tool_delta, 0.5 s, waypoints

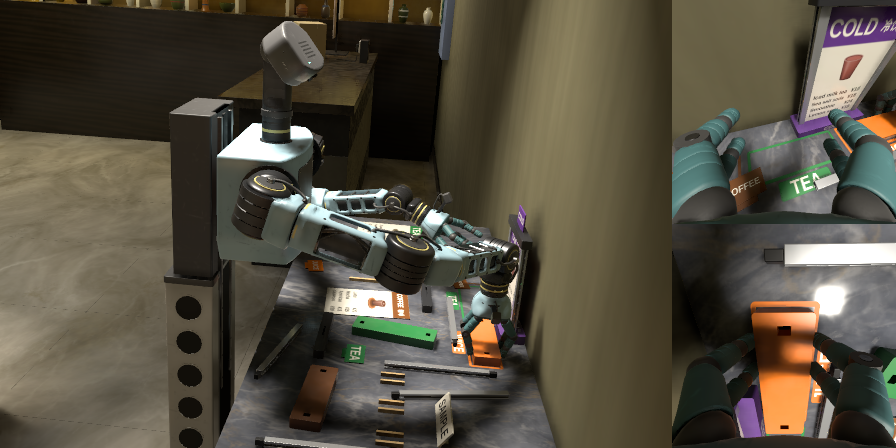R 372 760 1367, 0 100 1, -100 0 10, 52, tips 19 -34 131, 19 34 131, -19 34 131, -19 -34 131. L 377 641 1674, 84 40 -36, -39 0 -92, 92, tips 19 54 131, 19 -54 131, -19 -53 132, -19 54 131. Base. Camera 782, 2 34 94, 100 -5 0

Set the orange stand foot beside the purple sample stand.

R500501500500500500521t500489500i500511500m500509500r500490500 L500500500500500500499t500499500i500500500m500500500r500500500 B500500500
